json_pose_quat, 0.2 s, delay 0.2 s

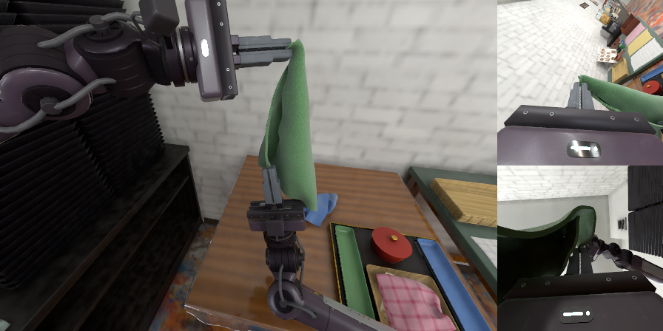R 436 43 1052, 23 24 94, -4 97 -24, 2. L 461 41 1252, 45 -89 2, -37 -21 -91, 2. Base. Head 12 36. Camera 140 20 1285, 79 17 -59, 21 -98 0
{"right": {"position": [0.436, 0.043, 1.052], "rotation": [0.986, -0.122, 0.117, 0.007], "gripper": 0.002}, "left": {"position": [0.461, 0.041, 1.252], "rotation": [0.010, -0.303, 0.629, -0.716], "gripper": 0.002}, "base": [0.000, 0.000, 0.000], "head": [0.211, 0.629]}

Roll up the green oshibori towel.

{"right": {"position": [0.440, 0.041, 1.057], "rotation": [0.986, -0.101, 0.059, -0.119], "gripper": 0.003}, "left": {"position": [0.459, 0.044, 1.260], "rotation": [-0.021, -0.276, 0.641, -0.716], "gripper": 0.004}}
